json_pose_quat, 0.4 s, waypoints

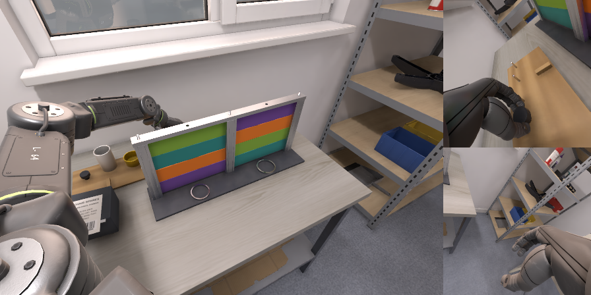R 503 -332 293, -1 0 -100, 100 10 -1, 40, tips 13 12 105, 20 66 105, 5 65 105, -8 34 55, -18 33 50. L 547 536 47, 0 0 -100, -97 26 0, 23, tips 12 -20 105, 20 -55 106, 6 -57 105, -8 -35 50, -18 -34 45. Base. Head 34 41. Camera 122 48 569, 62 42 -66, 57 -82 0
{"right": {"position": [0.503, -0.332, 0.293], "rotation": [0.001, -0.672, -0.741, 0.003], "gripper": 0.040, "thumb": [0.013, 0.012, 0.105], "index": [0.020, 0.066, 0.105], "middle": [0.005, 0.065, 0.105], "ring": [-0.008, 0.034, 0.055], "little": [-0.018, 0.033, 0.050]}, "left": {"position": [0.547, 0.536, 0.047], "rotation": [0.001, -0.609, 0.793, 0.000], "gripper": 0.023, "thumb": [0.012, -0.020, 0.105], "index": [0.020, -0.055, 0.106], "middle": [0.006, -0.057, 0.105], "ring": [-0.008, -0.035, 0.050], "little": [-0.018, -0.034, 0.045]}, "base": [0.000, 0.000, 0.000], "head": [0.602, 0.722]}

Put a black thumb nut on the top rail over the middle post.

{"right": {"gripper": 0.041, "thumb": [0.013, 0.013, 0.105], "little": [-0.018, 0.033, 0.049]}, "left": {"position": [0.546, 0.536, 0.062], "rotation": [0.000, -0.610, 0.793, -0.001], "gripper": 0.008, "thumb": [0.013, -0.028, 0.104], "index": [0.019, -0.049, 0.104], "middle": [0.005, -0.054, 0.105], "ring": [-0.008, -0.036, 0.049], "little": [-0.018, -0.034, 0.044]}, "head": [0.601, 0.722]}
